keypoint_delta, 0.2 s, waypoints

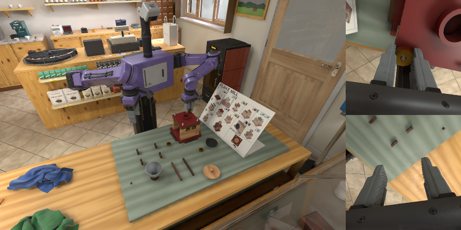R -179 491 659, 0 100 0, -10 0 -99, 54. L 101 656 955, 0 100 0, -88 0 -47, 25. Base. Camera 816, 0 59 81, 100 1 0

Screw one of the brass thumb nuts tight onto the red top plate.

R501501499500499500500499500 L501501499519500520480500479
